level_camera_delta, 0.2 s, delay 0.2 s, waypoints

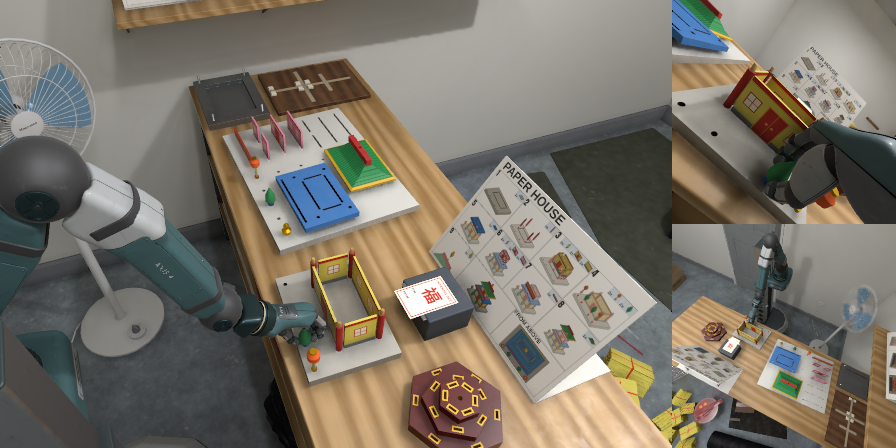R -55 876 531, 16 99 4, 93 -16 32, 21, tips 15 28 124, 24 64 125, 6 63 125. Base. Camera 928, 1 72 70, 100 -1 0

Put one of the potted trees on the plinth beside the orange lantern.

R500502500500500500486t499506499i500497499m500495498 B500500499
